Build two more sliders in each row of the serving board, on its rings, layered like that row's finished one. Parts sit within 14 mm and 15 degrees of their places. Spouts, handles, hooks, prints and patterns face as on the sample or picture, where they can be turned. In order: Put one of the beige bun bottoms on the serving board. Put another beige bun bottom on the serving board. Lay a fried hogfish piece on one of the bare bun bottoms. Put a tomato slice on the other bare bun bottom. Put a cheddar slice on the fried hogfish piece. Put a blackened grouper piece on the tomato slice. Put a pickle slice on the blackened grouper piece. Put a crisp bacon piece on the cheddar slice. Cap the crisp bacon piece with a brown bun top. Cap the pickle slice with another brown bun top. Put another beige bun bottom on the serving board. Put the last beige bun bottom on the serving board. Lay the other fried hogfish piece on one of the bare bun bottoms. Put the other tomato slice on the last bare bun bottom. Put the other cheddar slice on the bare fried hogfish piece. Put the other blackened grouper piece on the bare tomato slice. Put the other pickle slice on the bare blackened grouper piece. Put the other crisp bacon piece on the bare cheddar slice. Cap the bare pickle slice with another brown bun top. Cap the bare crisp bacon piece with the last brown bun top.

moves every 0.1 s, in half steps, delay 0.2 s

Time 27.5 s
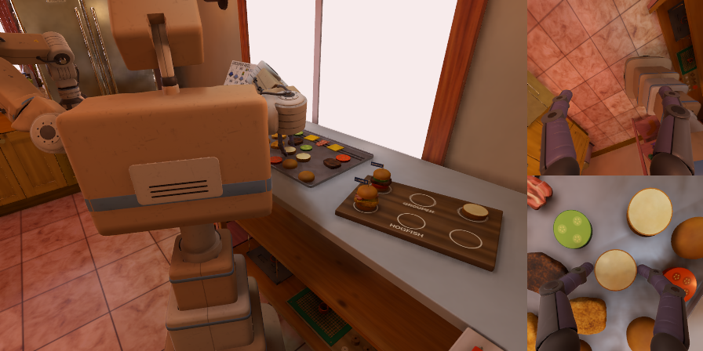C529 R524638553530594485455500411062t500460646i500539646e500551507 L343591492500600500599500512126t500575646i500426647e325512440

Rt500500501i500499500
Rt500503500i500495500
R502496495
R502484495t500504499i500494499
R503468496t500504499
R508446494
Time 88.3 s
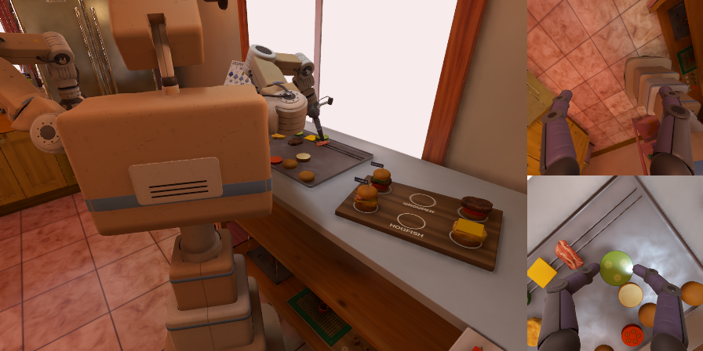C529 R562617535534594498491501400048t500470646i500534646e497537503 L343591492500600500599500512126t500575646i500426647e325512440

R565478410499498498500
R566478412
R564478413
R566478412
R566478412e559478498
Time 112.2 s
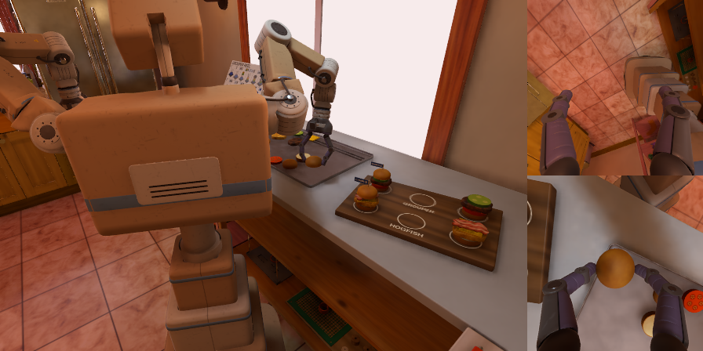C529 R546616483485594471410500543055t500464646i500536647e508521498 L343591492500600500599500512126t500575646i500426647e325511440

R568456426497464499500e516488492
R566458427497464499500
R569458423499464498500
R569470423499464498500
R573480422497464499500
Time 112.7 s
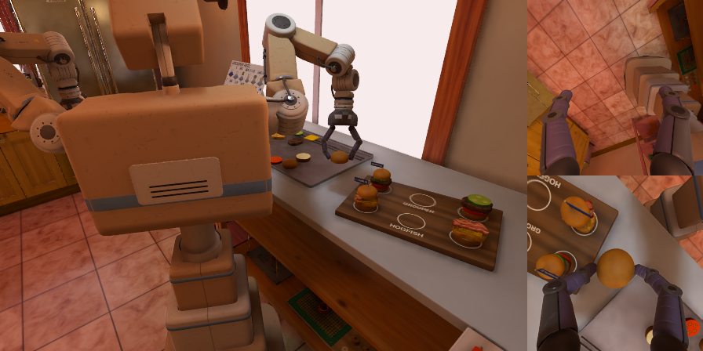C529 R564605463496595468401500512053t500465645i500535646e514517496 L343591492500600500599500512126t500575646i500426647e325511440

R575492421497462499500
R574500419499462498500
R574504419499464498500
R574506419499462498500e580504476
R575508418499462498500
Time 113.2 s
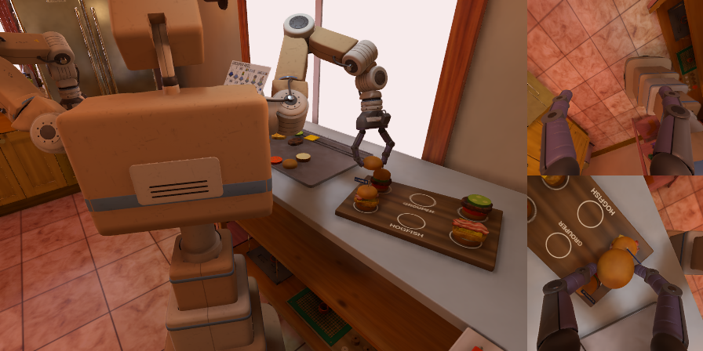C529 R584604443506594468402499478053t500466645i500535646e532519494 L344591492500600500599500512126t500575646i500426647e325511441

R574510419499462498500
R574512419498462496500
R573514422498462496500
R574514419499462498500t500503500i500494499
R574514419501462497500
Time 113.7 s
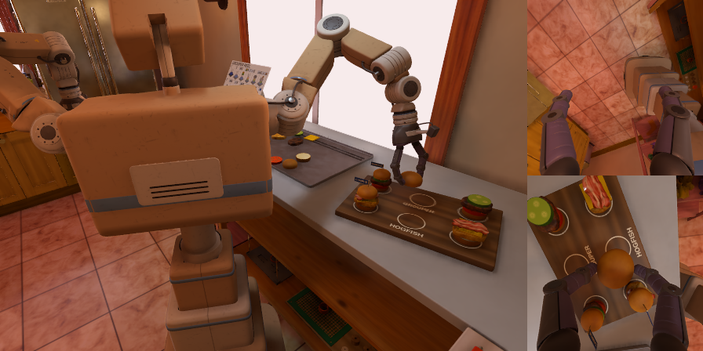C529 R602608423517594471414499449052t500466645i500535646e556521482 L344591492500600500599500512126t500575646i500426647e325512441

R572512420501462497500
R570514421501464497500
R564520430501468497500
R552526443501472497500
R535530463499482498500
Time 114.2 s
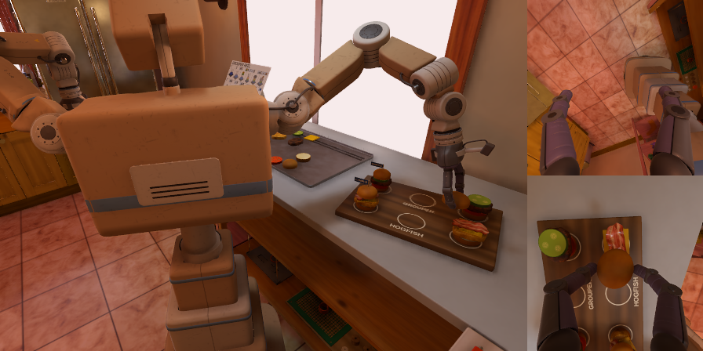C529 R621612403525594479435500424052t500466646i500534646e575527460 L344591492500600500599500512126t500575646i500426647e325512441

R519528480498490496500
R506516490
hold
hold
hold
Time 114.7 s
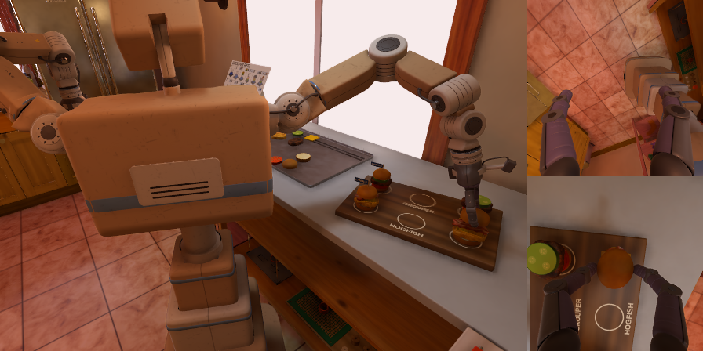C529 R626618398528594480443500418051t500466646i500534646e580532454 L344591492500600500599500512126t500575646i500426647e325512441

hold
hold
hold
R496496497
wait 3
R497508499
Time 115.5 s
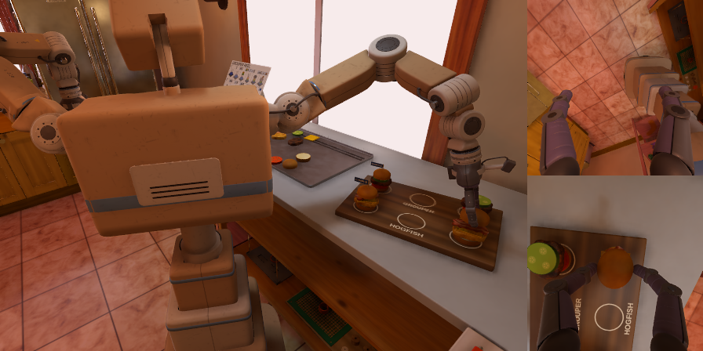C529 R626618398528594480443500418051t500466646i500534646e580532454 L344591492500600500599500512126t500575646i500426647e325512441

R496518500
R497518499
R499512498
hold
R496500497
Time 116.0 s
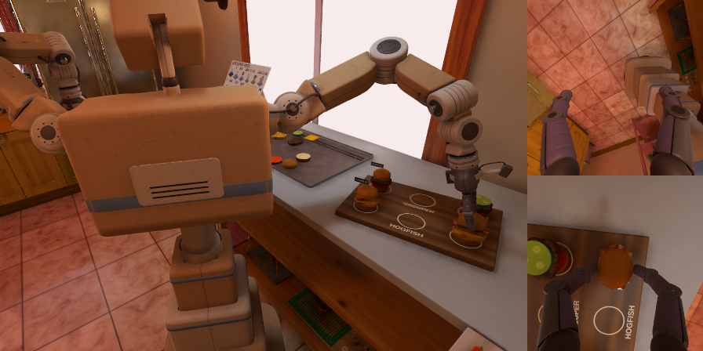C529 R626622398528594480443500418051t500466646i500534646e580534454 L344591492500600500599500512126t500575646i500426647e325512441

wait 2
R499496498i500496500
Rt500501500i500499500
R499494498t500499500i500501500
R498490496t500496500i500503500
R498478496t500494500i500505500
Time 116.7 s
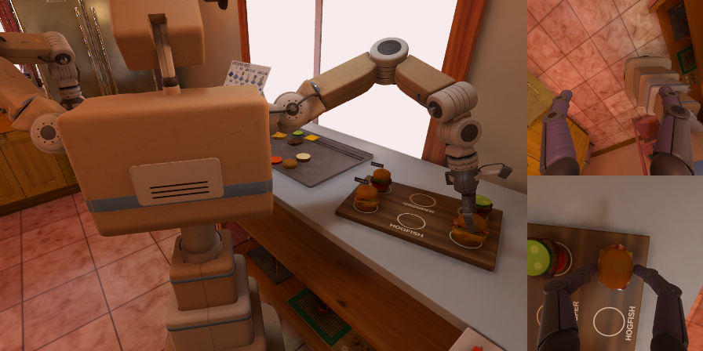C529 R626622398528594480443500418053t500465646i500535646e580534454 L344591492500600500599500512126t500575646i500426647e325512441

R496462502t500490500i500510500
R486440516502504499500
R469428531501510502500i500506500
R451446553501516502500
R436468574500520500500
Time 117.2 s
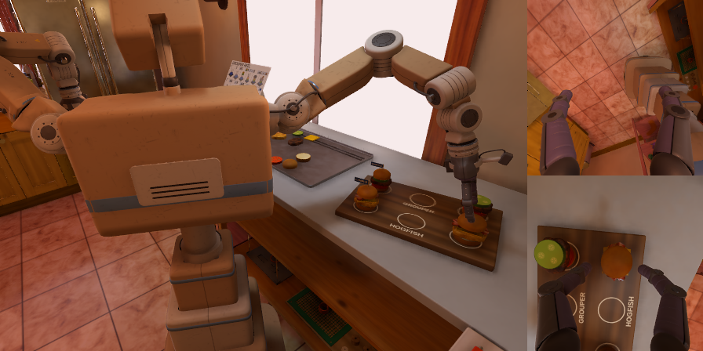C529 R623611401528594480440500420072t500455646i500544646e576527459 L344591492500600500599500512126t500575646i500426647e325512441

R429484582500522500500
R426488586501522502500
R425490584501522502500
R427490583501522502500
R427490583501524502500
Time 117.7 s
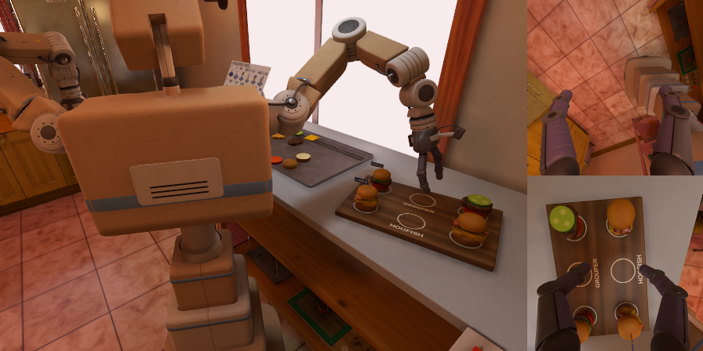C529 R604605423524594475426501433073t500455646i500545646e557522482 L344591492500600500599500512126t500575646i500426647e325512441

R427490583501524502500
R427490583502522504500
R427488583502522504500
R427490583501524502500
R428492585501524502500
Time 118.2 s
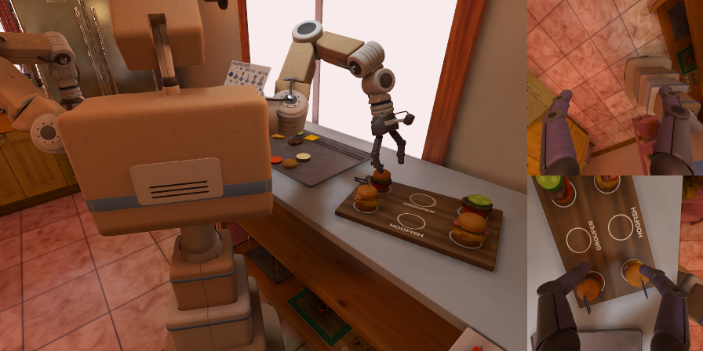C529 R583603449517594470413501451073t500455646i500545646e529524498 L344591492500600500599500512126t500575646i500426647e325512441

R428498585501524502500
R428504585501522502500e411504500
R430514584501522502500e424504495
R433522580501522502500e441506494
R432526583501522502500
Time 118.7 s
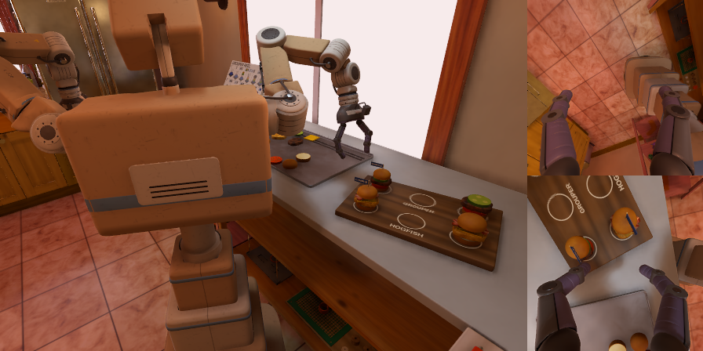C529 R563605471511594467404500470073t500455646i500545646e504526500 L343591492500600500599500512126t500575646i500426647e325511440

R433528582503522501500
R433530582503522501500
R433530580503522501500
R433528580504522503500
R434528579502522504500e508490498
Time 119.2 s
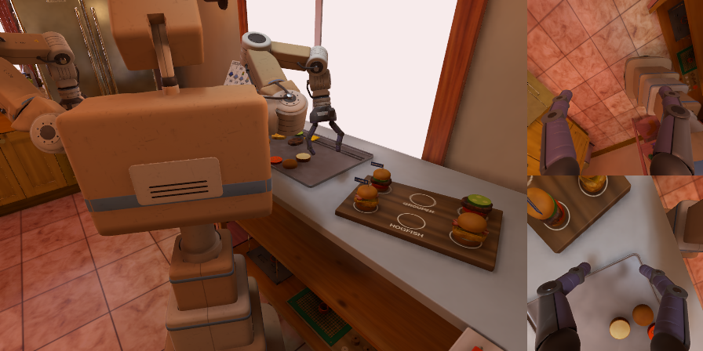C529 R546612491505594465401501488073t500455646i500545646e493529499 L343591492500600500599500512126t500575646i500426647e325512440

R435530581501522502500e521484498
R433530585503522501500
R436532578505520502500
R442536571504520503500
R459536552504514503500
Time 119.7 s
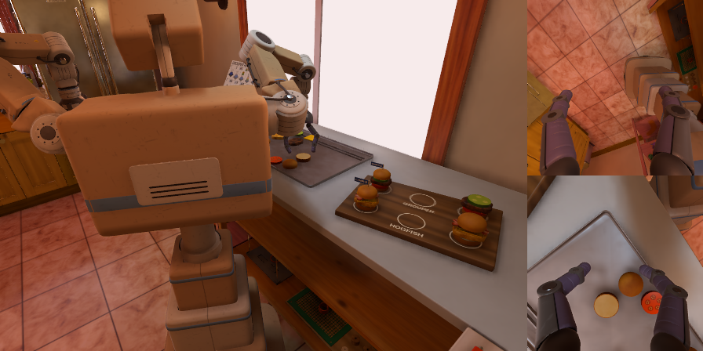C529 R528621513498594465400501508073t500455646i500545646e497529500 L343591492500600500599500512126t500575646i500426647e325512440

R477532529503510501500
R490520512
hold
hold
hold
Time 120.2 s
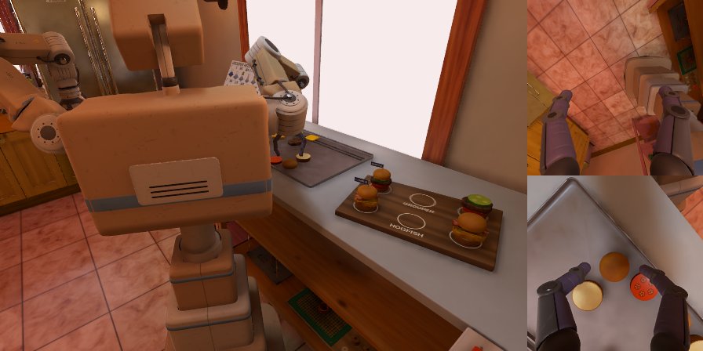C529 R521628521495594466401500516073t500455646i500545646e500533503 L343591492500600500599500512126t500575646i500426647e325512440

hold
hold
R504498498
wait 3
R502516499
R503534501
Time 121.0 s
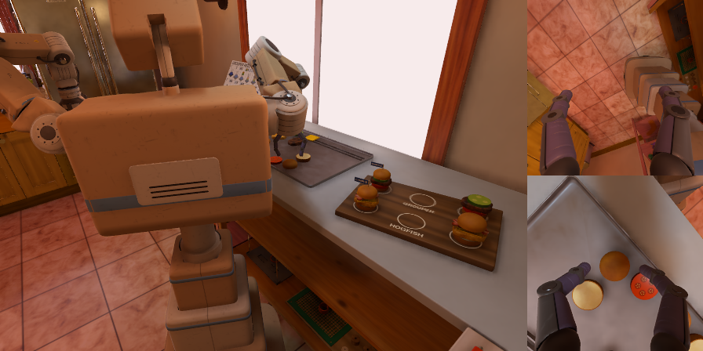C529 R522628521495594466401500515073t500455646i500545646e500533503 L343591492500600500599500512126t500575646i500426647e325512440

R503540501
R502536499
R501528497
R501518497
R501508497
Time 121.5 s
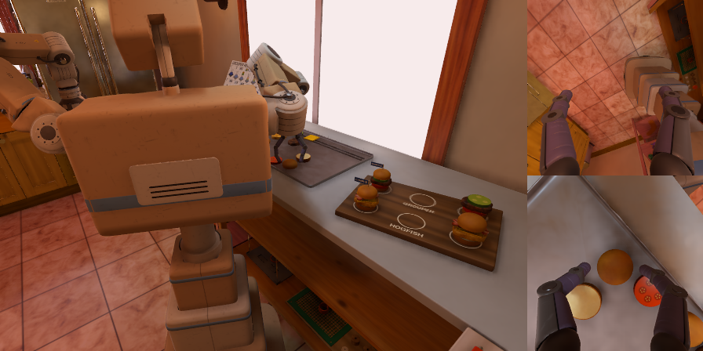C529 R522636522495594466401500516073t500455646i500545646e501539505 L343591492500600500599500512126t500575646i500426647e325512440

hold
hold
Rt500506500i500495500
hold
Ri500495500
Rt500505500i500495500
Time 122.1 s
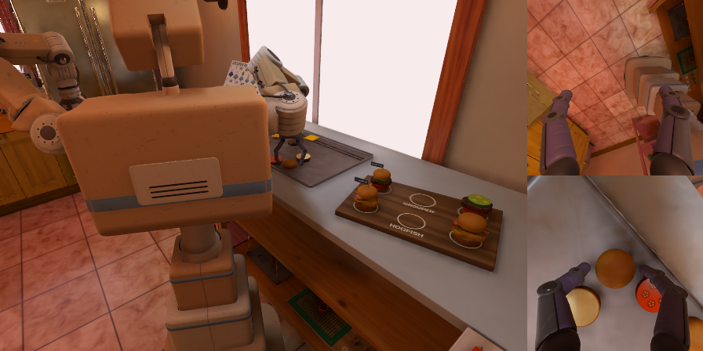C529 R522638522495594466401500515069t500457646i500543646e501540505 L343591492500600500599500512126t500575646i500426647e325512440

Rt500505500i500495500
Rt500505500i500495500
Rt500505500i500495500
Rt500502500i500497500
R501496497t500503500i500494500
R501484497
R503468496t500504499i500493499
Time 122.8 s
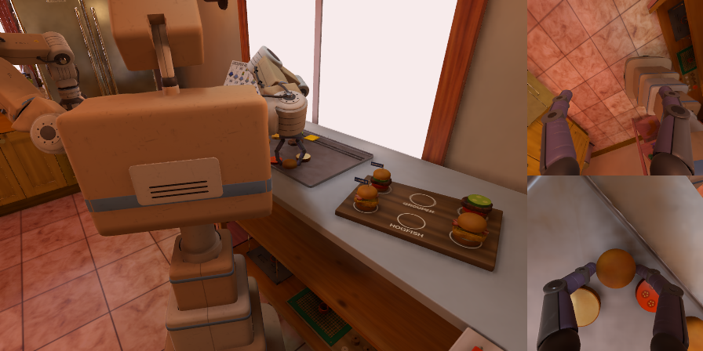C529 R522638522495594466401500515056t500465646i500537646e501540505 L343591492500600500599500512126t500575646i500426647e325512440

R504448496501498502500t500505499
R513430489501496502500
R534428470500488500500
R555434453500480500500
R569450441498474501500
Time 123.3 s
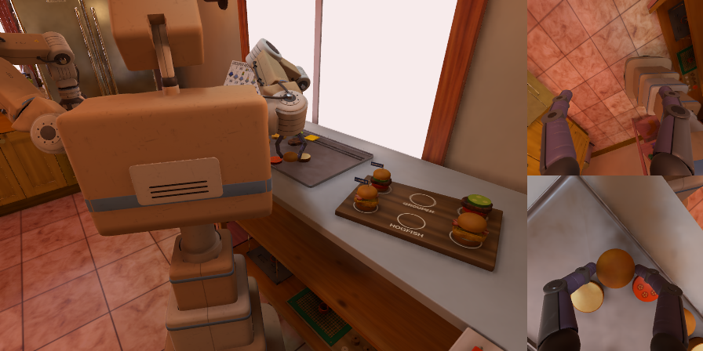C529 R524626520495594467401499513054t500465646i500536646e500531502 L343591492500600500599500512126t500575646i500426647e325512440

R578462437497472499500
R581466433499472498500
R581466433499470498500
R583466432497470499500
R584466431497470499500
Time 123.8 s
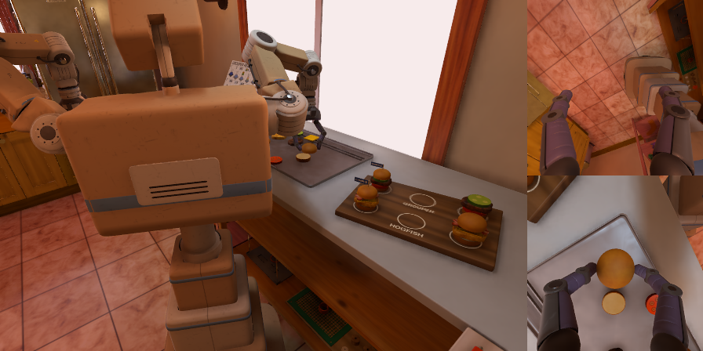C529 R546613503504594467401500486053t500466646i500535646e497528499 L343591492500600500599500512126t500575646i500426647e325512440

R584468431499470498500
R583468430499470498500
R583470430499470498500
R583474432499470498500
R586480431499468498500
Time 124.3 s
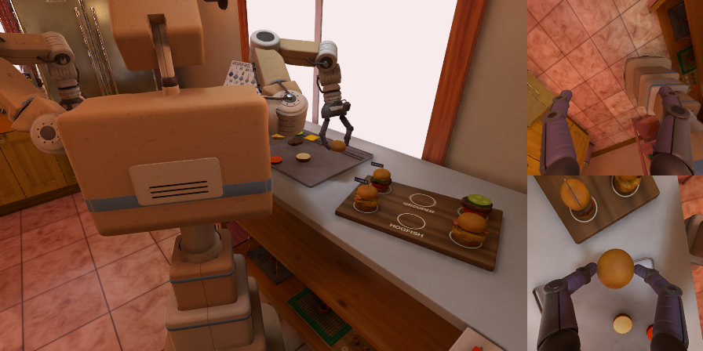C529 R565605487512594470407500462052t500466646i500535646e504528501 L343591492500600500599500512126t500575646i500426647e325512440

R585490429497468499500
R587496428497468499500
R587500428499468498500
R583500430501470497500
R583502430501470497500
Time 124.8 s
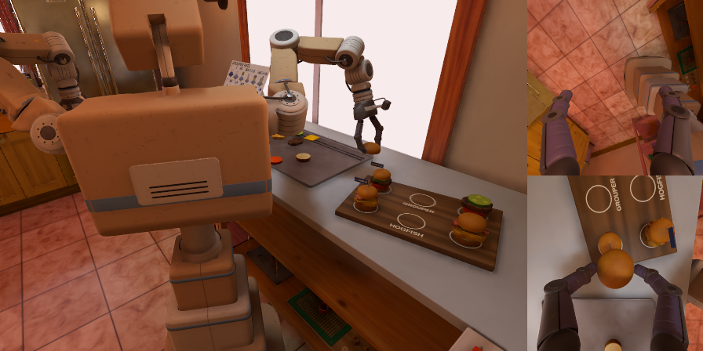C529 R589602468520594474422499437052t500466646i500535646e525528501 L344591492500600500599500512126t500575646i500426647e325512440

R583504430499468498500t500504500i500494500
R583508430499468498500
R583512432501470497500
R583514432501470497500
R584514431501468497500
